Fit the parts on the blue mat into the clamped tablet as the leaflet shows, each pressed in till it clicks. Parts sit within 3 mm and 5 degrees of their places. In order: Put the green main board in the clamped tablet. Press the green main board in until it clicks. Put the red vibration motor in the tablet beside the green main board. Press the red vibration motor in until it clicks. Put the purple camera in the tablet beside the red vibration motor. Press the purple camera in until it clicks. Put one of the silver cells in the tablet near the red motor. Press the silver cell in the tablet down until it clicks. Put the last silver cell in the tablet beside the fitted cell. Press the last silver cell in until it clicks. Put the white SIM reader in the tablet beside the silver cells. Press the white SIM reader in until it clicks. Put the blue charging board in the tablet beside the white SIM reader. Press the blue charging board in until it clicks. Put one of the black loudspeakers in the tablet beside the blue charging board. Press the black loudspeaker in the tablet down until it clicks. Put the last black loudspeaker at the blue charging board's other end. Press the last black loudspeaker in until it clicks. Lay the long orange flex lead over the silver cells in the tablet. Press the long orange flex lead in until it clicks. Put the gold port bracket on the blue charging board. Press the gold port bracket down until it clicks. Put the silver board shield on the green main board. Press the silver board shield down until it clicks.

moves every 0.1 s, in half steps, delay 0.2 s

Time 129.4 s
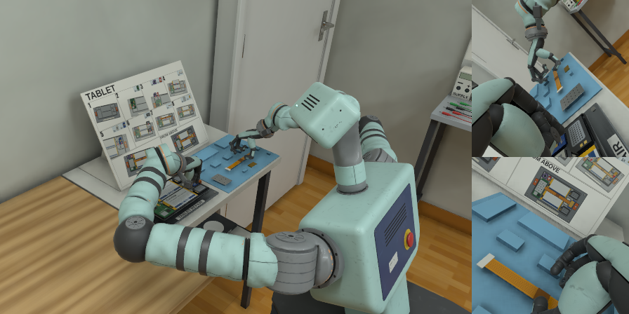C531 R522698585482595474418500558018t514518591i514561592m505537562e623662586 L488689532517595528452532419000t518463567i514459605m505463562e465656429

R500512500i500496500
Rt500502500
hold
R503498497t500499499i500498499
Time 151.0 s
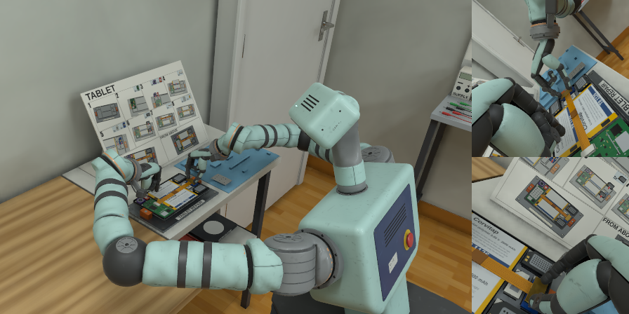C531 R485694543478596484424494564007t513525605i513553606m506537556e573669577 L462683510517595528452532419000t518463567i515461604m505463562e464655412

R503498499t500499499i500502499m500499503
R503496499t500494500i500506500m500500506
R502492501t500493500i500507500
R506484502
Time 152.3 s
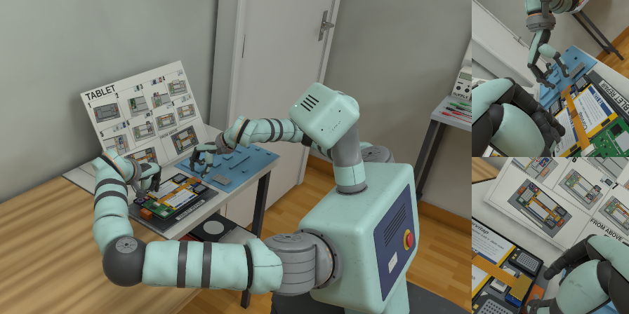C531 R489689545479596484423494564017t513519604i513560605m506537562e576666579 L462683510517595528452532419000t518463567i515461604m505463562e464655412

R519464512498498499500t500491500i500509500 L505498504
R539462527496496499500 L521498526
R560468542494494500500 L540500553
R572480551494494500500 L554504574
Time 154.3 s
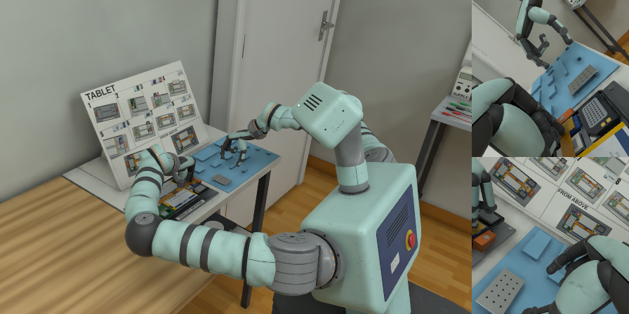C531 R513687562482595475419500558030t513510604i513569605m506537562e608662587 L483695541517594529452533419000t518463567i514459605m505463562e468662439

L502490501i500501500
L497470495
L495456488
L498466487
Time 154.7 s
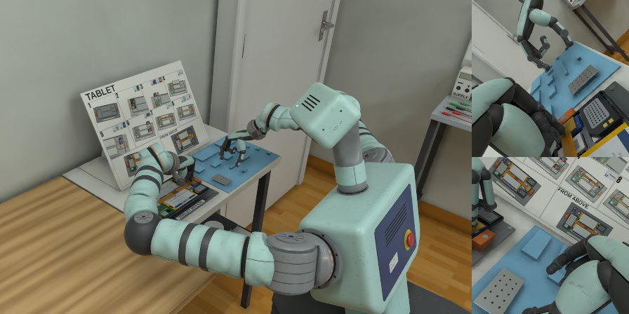C531 R512688563482595474419501558030t513510604i513569605m506537562e608663587 L483694542517595528452532419000t518463567i515459605m505463562e468661439

L501484492
hold
hold
hold
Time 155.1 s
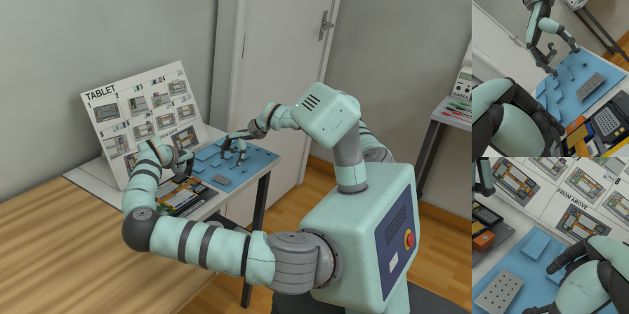C531 R513687563482595475419500558030t513510604i513569605m506537562e608662587 L482689540516595528452532419000t518463567i515460605m505463562e467657438

hold
R501496496
R499496496 L501498496
hold
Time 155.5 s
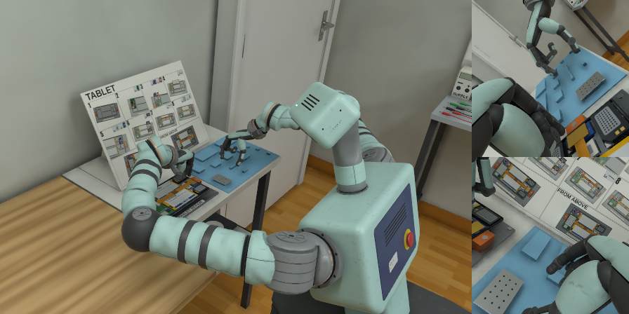C531 R513687563482595475419500558030t513510604i513569605m506537562e608662587 L482689540517595528452532419000t518463567i515460605m505463562e467657438

hold
hold
R494502486 L486476479
R487510477 L469458459
R482518471 L465466451
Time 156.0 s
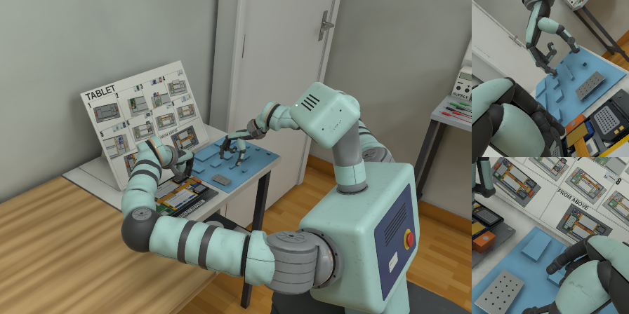C531 R512687562482595475419500558030t513510604i513569605m506537562e607662587 L482689540517595528452532419000t518463567i515460605m505463562e467658437

R483524474 L470482457
R488526479 L483490475
R490526484 L496496492
R493522489
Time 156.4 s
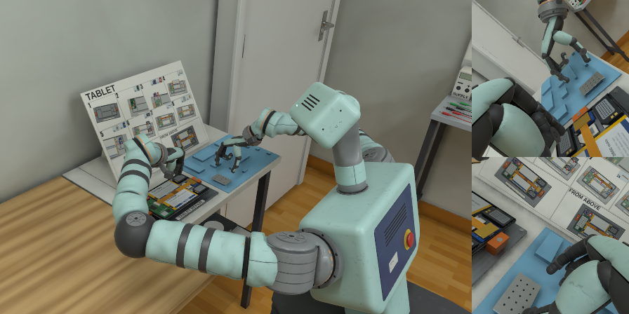C531 R509691557482595475419500558030t513510604i513569605m506537562e602666586 L475683531516595528452532419000t518463567i515460604m505463562e465654429

R498518493499498502500
R500514494
R501510496
R501504498
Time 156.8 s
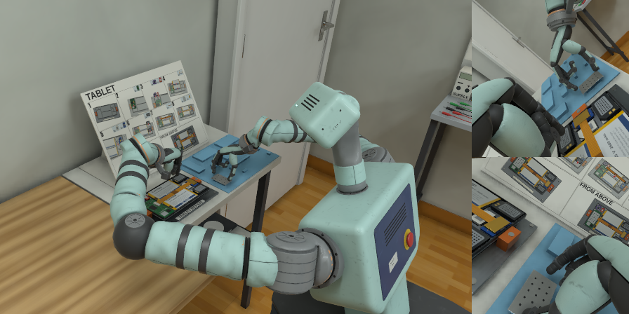C531 R507697555482595474418500558030t513510604i513569605m506537562e600670585 L474683530517595528452532419000t518463567i515460604m505463562e465654429

hold
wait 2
Rt500499500
Ri499500500
hold
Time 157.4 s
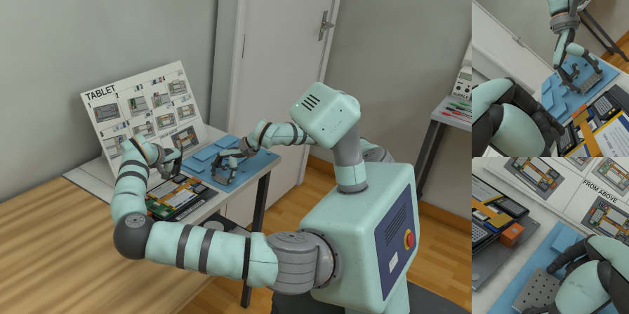C531 R507699555482595474418500557031t513509604i513569605m506537562e600671585 L474683530517595528452532419000t518463567i515460604m505463562e465654429

L500496500
hold
hold
Rt499503500
Rt500505500
hold
Rt500505500
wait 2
Rt500501500i501498500
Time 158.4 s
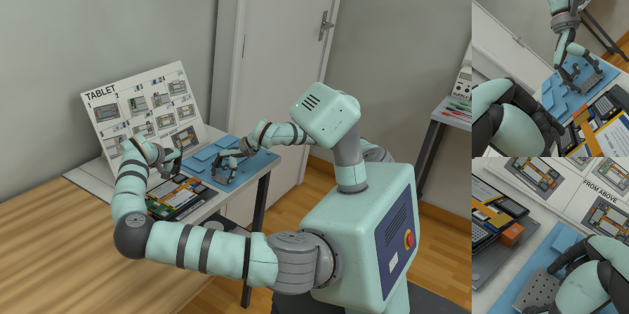C531 R507699554482595474418500557029t513511604i512570605m506537562e600671585 L474683530517595528452532419000t518463567i515460604m505463562e465654429

Rt500505500i501494500m500500499
Rt500507500i501493500m500500497
Rt500508499i501493499
Rt500509499i500493499m500500497
Rm500500497
hold
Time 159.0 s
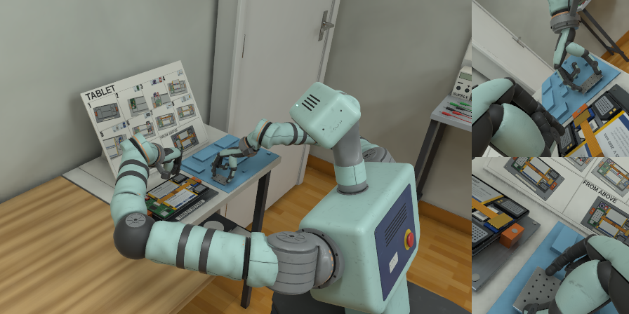C531 R507699555482595474418500557025t513513605i513566605m506537559e600671585 L474683530517595528452532419000t518463567i515460604m505463562e465654429

R501498498m500500497 L498498493
R499488497 L481498467
R496476494 L463498438
R485468481m500500498 L453498418
R471468465 L445496409
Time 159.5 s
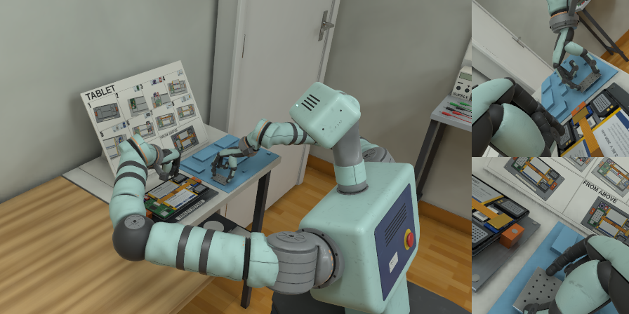C531 R507698555482595474418500557025t513514605i513566605m506537555e600671585 L472683528516595528452532419000t518463567i515460604m505463562e465654426

R457472452 L444498408
R446478445m500501499 L443500410
R439482436 L444500408
R435484428 L444498408
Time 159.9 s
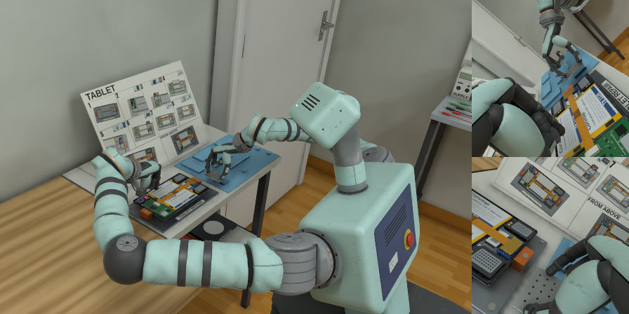C531 R500692548482595474418500558025t513514605i513566605m506537554e590668584 L460683509516595528452533419000t518463567i515460604m505463562e464654410

R434486426 L445498411
R431490427 L449498416
R434494430 L460498430
R438498432 L470498448
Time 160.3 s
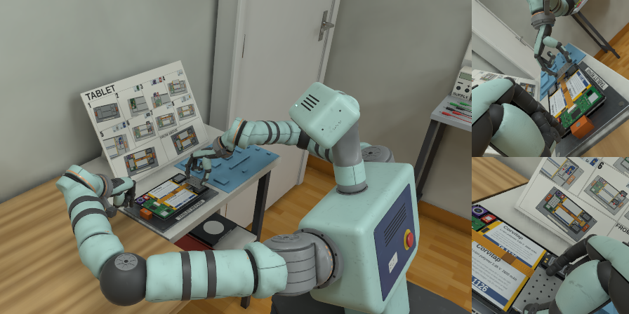C531 R486689533482595474418500558025t513514605i513566605m506538553e570667576 L447683489517595528452533419000t518463567i515460604m505463562e467653398

R444500440 L485498474
R451504449
R461506458 L504496501
R469508467
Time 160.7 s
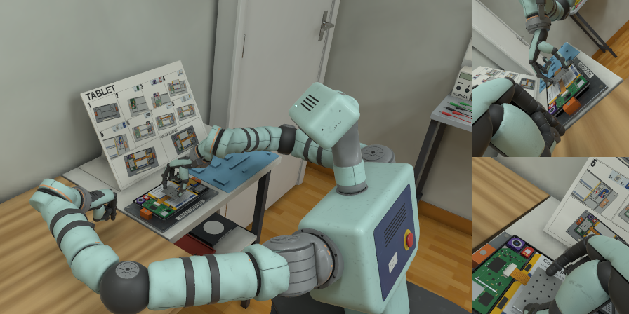C531 R471689518483595474418501557025t513514605i513566605m506538553e554666563 L440683477517594528452533419000t518463567i515460604m505463562e468652393

R478512476
R488512486
Rt500505499i501496500
Rt500503500i501498500m500500502
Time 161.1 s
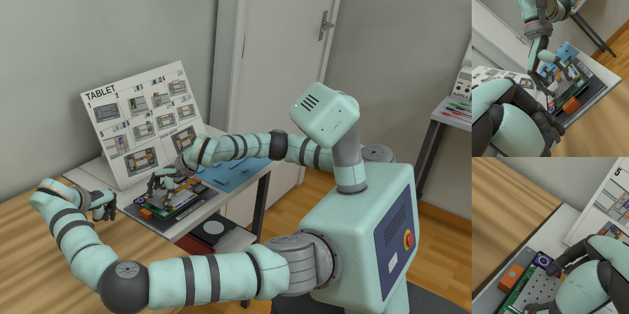C531 R463692510482595474418500558025t513514605i513566605m506538553e547667555 L440683477517595528452532419000t518463567i515460604m505463562e468652393

R504496501m500499503
Ri500497500
Rt500504500i500496500
Rt500505499i500495500
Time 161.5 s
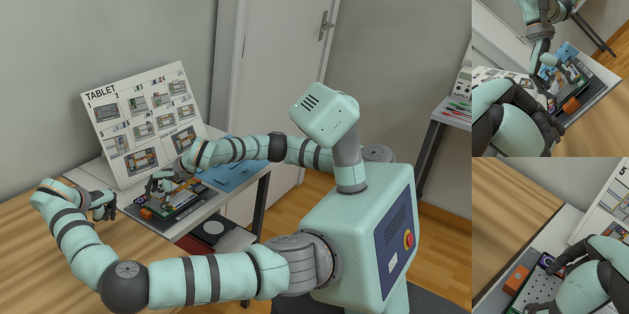C531 R463693509482595474418500557025t513514605i513567605m506537554e547667554 L440683477517595528452532419000t518463567i515460604m505463562e468652393

R504498501t500503500i500497500
R505498504t500503499m500500501 L504496501
R503496503
hold
hold
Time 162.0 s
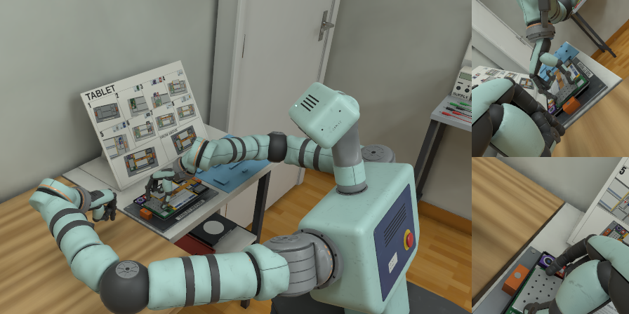C531 R463693509482595474418500558025t513514605i513567606m506537556e547668554 L440683477517595528452532419000t518463567i515460604m505463562e468652393

hold
R506500502492502506500t500505499i500496499
R507502504483502513500i500495499m500500499
R507504504482502515500t500506499i500494499m500500498
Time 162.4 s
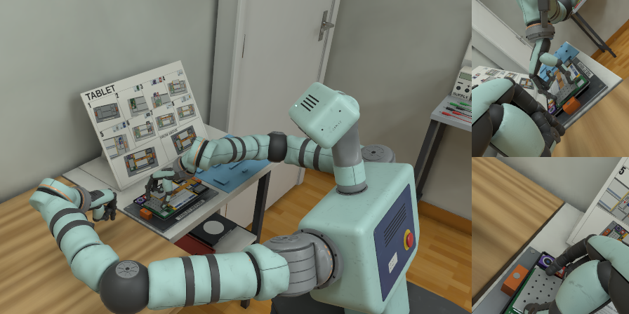C531 R463693509481595473418500558025t513514604i513567606m506537557e547667554 L440683477517595528452532419000t518463567i515460604m505463562e468652393

R506504502486502512500t500507499i500493499
R504502501489500507500m500500498 L504496499
R503498499m500501498
R503496499500500500500
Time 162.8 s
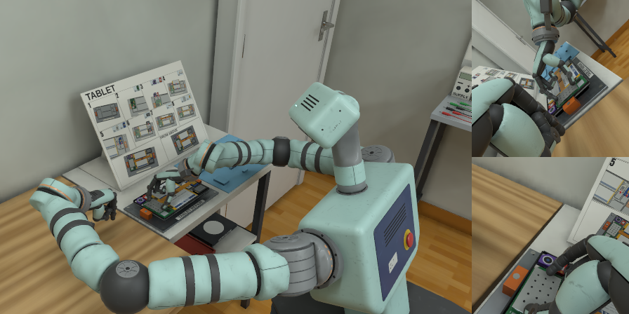C531 R463694510472589463419499559025t513514604i513567605m506537555e551673558 L440683477517595528452532419000t518463567i515460604m505463562e468652393

hold
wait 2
Rt500504500i501496500m500499502
R504494499t500498500i501501500m500500505
R504488501t500494500i500504500m500498507 L507496504
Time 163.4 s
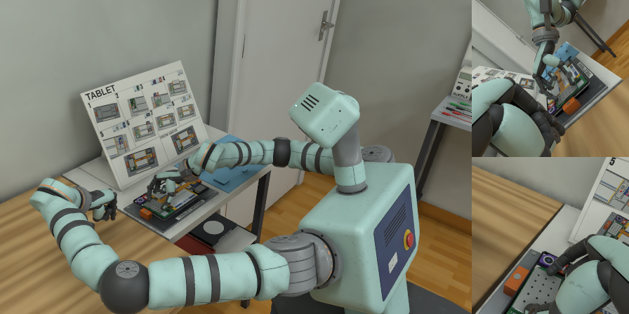C531 R463694510472588462419500559025t513514604i512567605m506538553e552674558 L440683477517595528452532419000t518463567i515460604m505463562e468652393

R509472505t500492500i500505500m500499507 L522498528
R518456514t500494500 L539500555
R538446531 L552504572
R558444548 L560506582
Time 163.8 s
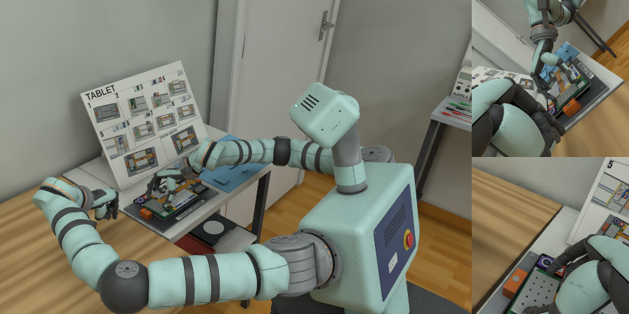C531 R464690510472588462419500559032t513508604i513571605m506536561e552671560 L443684481517595528452532419000t518463567i515460604m505463562e467653396

R569448558 L562510587
R576454563 L561516583
R578462565 L548522566
R576470564 L536526545
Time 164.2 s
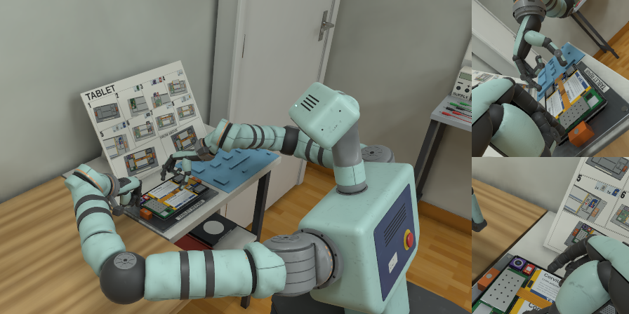C531 R474681520471588462419499559034t513507604i513572605m506536562e560667568 L454686497517595527452532419000t518463567i515460604m505463562e465655403

R568480556 L520526523
R557492546 L506524506
R540506532 L503520499
R525514521 L503516499
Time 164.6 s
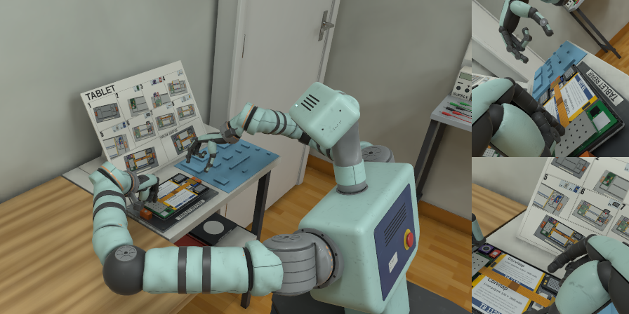C531 R490675533471588462419499559034t513507604i513572605m506536562e576664580 L461692508517595527452532419000t518463567i515460604m505463562e465659410

R511508510 L501514498
R504502501 L501518498
L500524500
L500526500i500499500
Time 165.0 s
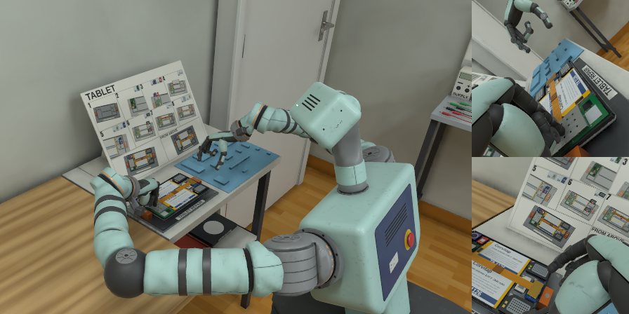C531 R496676538472588462419499559034t513507604i513572605m506536562e584665583 L461695508517594528452533419000t518463567i515460605m505463562e465660410

L502526501
L502522501i500498501
L502508501
L500490500
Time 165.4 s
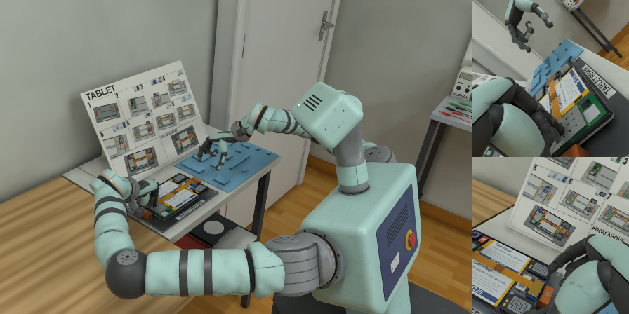C531 R496677538472588462419499559034t513507604i513572605m506536562e584665582 L461695508517594529452533419000t518463567i514460604m505463562e465661410

L497470495i500499500
L493452483
L480454458i500501500
L463464438
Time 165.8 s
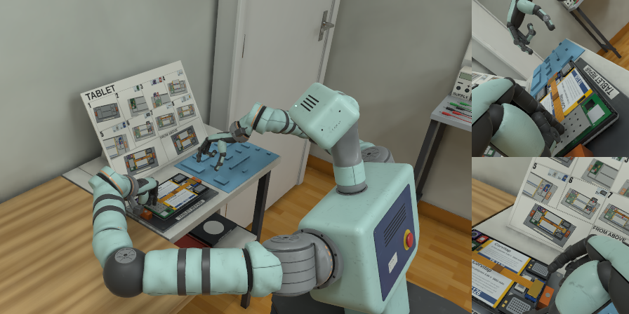C531 R496677539472588462419500559034t513507604i513572605m506536562e584665583 L460693508517595528452532419000t518463567i515459605m505463562e465659410

L451476423
L445482417
L446486420
L454490426
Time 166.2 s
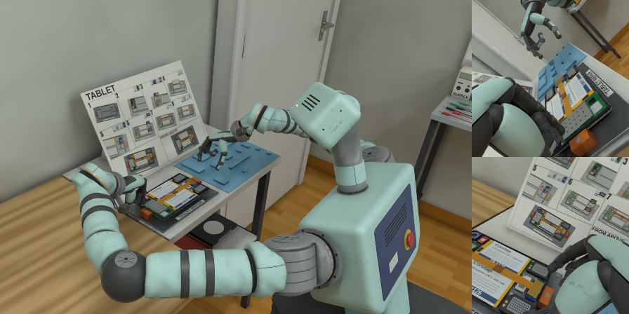C531 R496677538472588462419499559034t513507604i513572605m506536562e584665583 L453685496516595528452532419000t518463567i515460605m505463562e466655401

L464492442
L476494458
L488496479
hold
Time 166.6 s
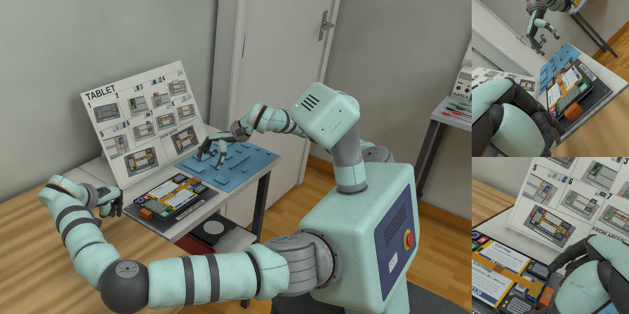C531 R496677538472588462419499559034t513507604i513572605m506536562e584665583 L442683480517594528452533419000t518463567i515460605m505463562e468652394

hold
L504498499
hold
hold
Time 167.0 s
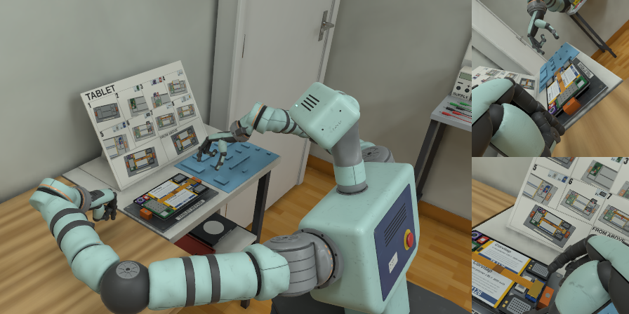C531 R496677538472588462419500559034t513507604i513572605m506536562e584665583 L440683477517595528452532419000t518463567i515460605m505463562e468652393

hold
hold
hold
hold
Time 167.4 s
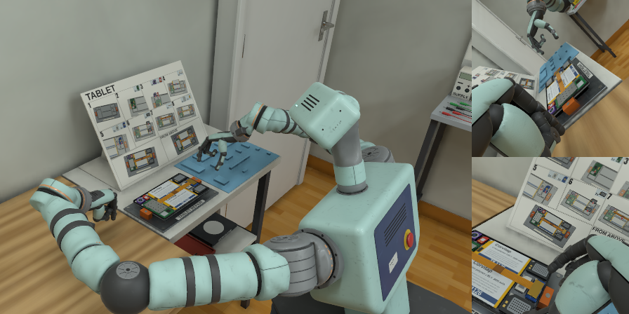C531 R496677538472588462419499559034t513507604i513572605m506536562e584665583 L440683477517595528452532419000t518463567i515460605m505463562e468652393

hold
hold
hold
hold
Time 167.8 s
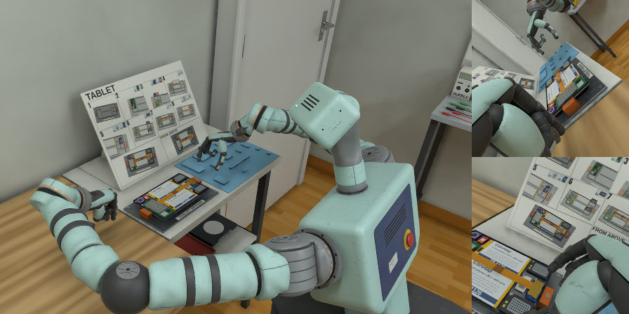C531 R496677538472588462419499559034t513507604i513572605m506536562e584665583 L440683477517595528452532419000t518463567i515460605m505463562e468652393

done
